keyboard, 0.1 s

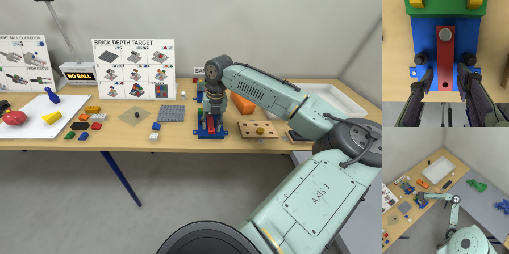R 86 445 462, 0 100 0, 100 0 -1, 44. Base. Camera 484, 0 70 71, 100 0 0

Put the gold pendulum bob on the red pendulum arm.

> r9
